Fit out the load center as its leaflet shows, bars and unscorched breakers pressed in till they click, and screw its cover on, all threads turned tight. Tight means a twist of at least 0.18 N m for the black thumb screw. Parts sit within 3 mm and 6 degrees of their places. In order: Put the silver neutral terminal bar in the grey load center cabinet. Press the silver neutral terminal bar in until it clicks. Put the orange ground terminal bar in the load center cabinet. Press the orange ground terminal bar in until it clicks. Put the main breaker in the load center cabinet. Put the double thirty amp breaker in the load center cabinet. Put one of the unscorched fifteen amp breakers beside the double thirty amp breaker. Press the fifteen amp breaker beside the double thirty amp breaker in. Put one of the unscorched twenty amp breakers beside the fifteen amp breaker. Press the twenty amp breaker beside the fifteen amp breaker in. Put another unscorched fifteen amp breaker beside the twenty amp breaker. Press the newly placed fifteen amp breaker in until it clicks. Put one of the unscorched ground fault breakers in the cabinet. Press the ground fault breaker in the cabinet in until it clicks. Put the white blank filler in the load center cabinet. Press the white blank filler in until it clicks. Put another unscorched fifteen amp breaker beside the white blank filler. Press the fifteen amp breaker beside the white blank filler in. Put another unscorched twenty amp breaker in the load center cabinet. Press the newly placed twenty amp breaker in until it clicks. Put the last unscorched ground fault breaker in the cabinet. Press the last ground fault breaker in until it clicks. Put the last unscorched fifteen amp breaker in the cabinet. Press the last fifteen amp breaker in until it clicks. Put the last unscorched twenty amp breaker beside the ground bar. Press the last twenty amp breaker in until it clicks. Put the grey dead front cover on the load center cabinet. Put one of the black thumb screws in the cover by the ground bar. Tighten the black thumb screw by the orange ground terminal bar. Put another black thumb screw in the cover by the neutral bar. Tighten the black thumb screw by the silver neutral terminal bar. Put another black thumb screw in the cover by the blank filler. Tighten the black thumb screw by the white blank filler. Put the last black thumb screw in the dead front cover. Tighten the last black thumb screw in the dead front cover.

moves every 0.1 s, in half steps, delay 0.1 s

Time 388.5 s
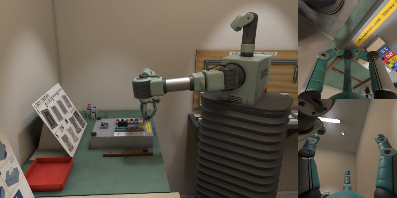C517 R614566640492401487452493588142t500418647i571541647m429541647e684643631 L499631601501600499459500409019t500518647i514491646m484491646e495570532

L502496501500654500500t500478488i476516483m526514483
L502496501500654500500t500476486i473517480m528515480
L502496501500654500500
L503496502501654498500
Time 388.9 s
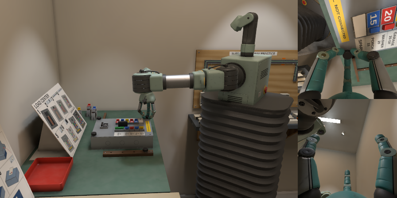C517 R614566640492401487452493588142t500418647i571541647m429541647e684643631 L498631601500600499403500474019t500517646i514491646m485491646e495564532

L503494502501654498500i472517479m528516480
L503494502501654498500
L504494501502654501500t500476486i472518478m528516479e501464506
L504494501502654501500
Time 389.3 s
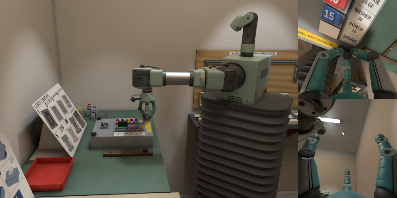C517 R614566640492401487452493588142t500418647i571541647m429541647e684643631 L498631601501600499427501568018t500517646i514491646m485491646e495557533

L504494501502654501500m529517479
L504494501501654498500t500475486
L504494501501654498500
L504494501500654500500
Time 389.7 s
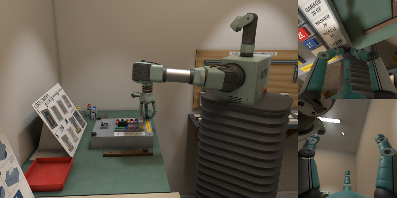C517 R614566641492401487452493588142t500418647i571541647m429541647e684643631 L498631601500600500508500600018t500517646i514491646m485491646e495552534

L504494501500652500500
L504494501500652500500
L503494500500654500500
L504494498500654500500t500477487i473519479m529516479
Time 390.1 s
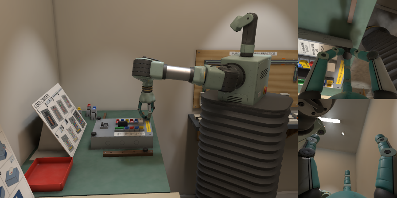C517 R614566641492401487452493588142t500418647i571541647m429541647e684643631 L498631602500600500576500565018t500517646i514491646m484491646e495549535

L503494500500654500500
L503494500500654500500
L503494500500646500500t500482491i479514486m522513486
L503494500500610500500t500494497i492505496m508504496
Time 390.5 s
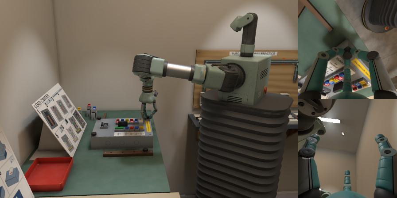C517 R614566641492401487452493588142t500418647i571541647m429541647e684643631 L498631602500600500598500481018t500517646i514491646m484491646e496546536

L503494500500558500500t500501500i501500500m500499500
L503494500500480500500t500502500i502499500m499499500
L501496498500414500500t500502500i503499500m498498500
L501498498500370500500t500503500i503498500m498498500
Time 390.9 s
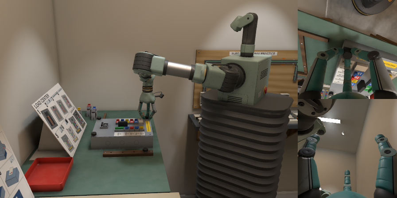C517 R614566641492401487452493588142t500418647i571541647m429541647e684643631 L499630602500600500582500442023t500520647i516490646m482490646e496544537

L501498498500352500500t500504500i504498500m496498500
L501498498500348500500m497499500
L501498498500346500500m499500500
L501498498500346500500e498514496
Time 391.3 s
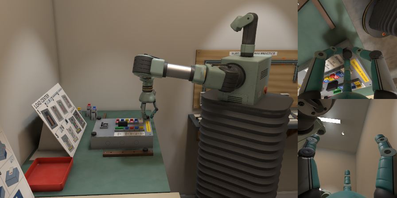C517 R614566641492401487452493588142t500418647i571541647m429541647e684643631 L499630602500600500598500518031t500524647i520488646m479487646e495547536

L504498498500346500500i501500500
L503496500500346500500
L503498500500346500500
L503498500500346500500
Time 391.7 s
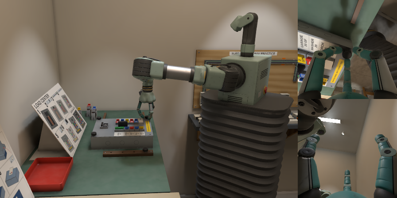C517 R614566641492401487452493588142t500418647i571541647m429541647e684643631 L499630602500600500537500593032t500524647i521488646m479488646e495551534

L501498498499346502500
L501498498498348499500
L501498498500348500500
L501498498500346500500
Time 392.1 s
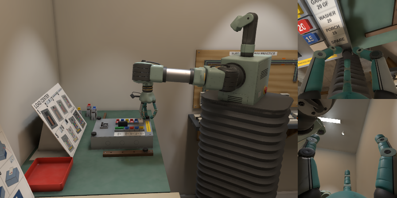C517 R614566641492401487452493588142t500418647i571541647m429541647e684643631 L498630602501600500450500587032t500524647i521488646m479488646e495556533

L503498500499346502500
L503498500500346500500
L503498500500346500500
L503496500500346500500
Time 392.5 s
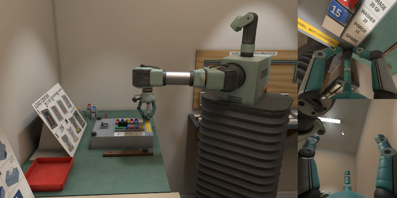C517 R614566641492401487452493588142t500418647i571541647m429541647e684643631 L498631602500600500403500526032t500524647i521488646m479488646e495560533

L503496500498348499500
L501498498500348500500
L501498498500348500500
L501498498499346502500
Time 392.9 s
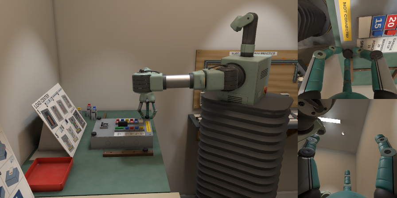C517 R614566641492401487452493588142t500418647i571541647m429541647e684643631 L499630602500600500426500433032t500524647i521488646m479488646e495567531

L503498500500354500500t500495500i497502500m503502500
L503498500500390500500i496502500m504502500
L503498500500442500500t500494500i496502500m504502500
L503496500500520500500t500495500i496502500m504502500
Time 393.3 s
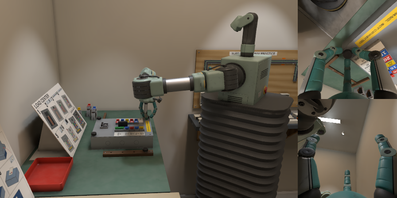C517 R614566641492401487452493588142t500418647i571541647m429541647e684643631 L499631601500600500494500400026t500520647i518489646m482489646e495572531

L502496501500586500500t500500499i496502500m504503500
L502496501500630500500t500494497i494503497m506504497
L502498501500648500500t500483491i483511489m519510488
L503498500500652500500t500474486i473517480m529515479
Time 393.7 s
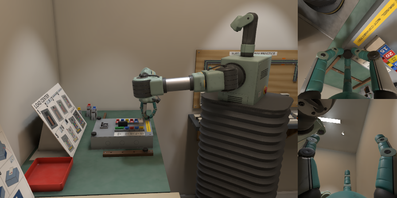C517 R614566640492401487452493588142t500418647i571541647m429541647e684643631 L498630602500600500459500409022t500520647i516490647m483491647e495569532

L503496500500654500500t500472484i471518477m531516477
L503494500500654500500t500471483i469519475m532517475
L503494500501654498500t500472483
L504494501501654498500
